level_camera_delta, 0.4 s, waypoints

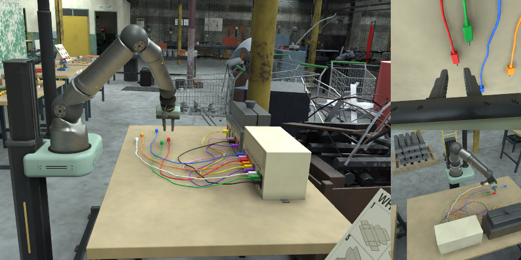R -116 465 1686, 1 92 39, -100 0 2, 28. Base. Camera 533, 1 27 96, 100 -3 0

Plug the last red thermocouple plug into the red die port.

R502549504500489500500 B500500500
